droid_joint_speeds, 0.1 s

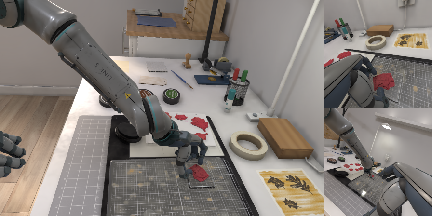R joints 152 62 30 129 -53 -16 12, 474 -60 241, 5 49 -87, 77 54 34, 93, tips 15 -10 122, 21 103 119, 4 105 123, -13 105 119, -28 101 98. L joints 108 -5 -4 58 -45 -30 131, 756 239 24, 36 -20 -91, -42 -91 4, 15, tips 17 -23 105, 18 -72 104, 7 -33 75, -8 -30 68, -18 -30 60. Torso joints 740. Camera 745 -202 478, -18 82 -54, 96 27 9

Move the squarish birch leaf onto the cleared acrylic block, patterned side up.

[0.00, 0.00, 0.00, 0.00, 0.00, 0.00, 0.00, 0.00, 0.000, 0.000, 0.000, 0.000, 0.000, 0.000, 0.000, 0.000, 0.000, 0.000, 0.000, 0.000, 0.000, 0.000, 0.000, 0.20, 0.02, 0.04, 0.14, 0.05, -0.04, -0.08, 0.59, 0.009, 0.047, 0.072, -0.002, -0.051, 0.081, 0.000, -0.010, 0.021, 0.000, 0.000, 0.000, 0.001, 0.000, 0.011, 0.000]
